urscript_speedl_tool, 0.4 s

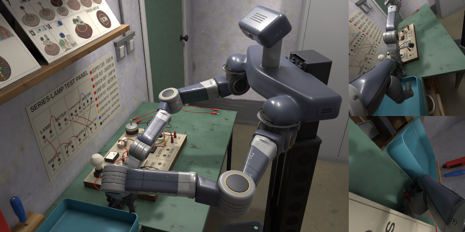R -263 874 848, -30 94 16, -44 1 -90, 11, tips 18 29 106, 17 65 108, 6 44 74, -10 40 64, -21 39 58. L -164 716 693, 0 100 0, 4 0 -100, 10, tips 18 -30 106, 18 -65 108, 6 -44 75, -10 -40 66, -21 -39 59. Base. Camera 874, -2 50 87, 100 5 0

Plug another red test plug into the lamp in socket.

speedl(in_tool([-0.011, -0.004, -0.028, 0.00, 0.00, 0.00]), a=5) # right
rq_move(212) # right
set_thumb([0.000, 0.000, 0.000]) # right
set_index([0.000, 0.000, 0.000]) # right
set_middle([0.000, 0.000, 0.000]) # right
set_ring([0.000, 0.000, 0.003]) # right
set_little([-0.002, 0.001, 0.006]) # right
speedl(in_tool([0.000, 0.000, 0.000, 0.00, 0.00, 0.00]), a=5) # left
rq_move(229) # left
set_thumb([0.000, 0.000, 0.000]) # left
set_index([0.000, 0.000, 0.000]) # left
set_middle([0.000, 0.000, 0.000]) # left
set_ring([0.000, 0.000, 0.000]) # left
set_little([0.000, 0.000, 0.000]) # left
set_base([0.000, 0.000, 0.000])
